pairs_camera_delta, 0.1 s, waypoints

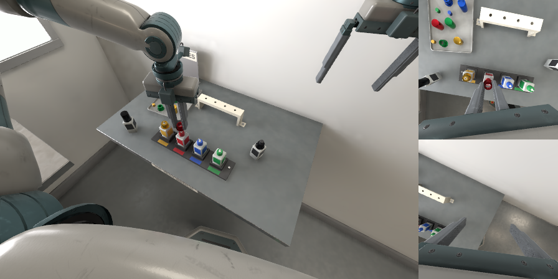R 364 -153 438, 0 58 81, 97 20 -14, 128. L -94 -50 543, 0 58 82, 98 17 -12, 23. Base. Camera 536, 0 -58 -81

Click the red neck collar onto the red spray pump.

R: position x=+0 y=+0 z=+0 | L: position x=-1 y=+6 z=+7 grip=-23 | base forward=+0 left=+0 turn_left=+0.0
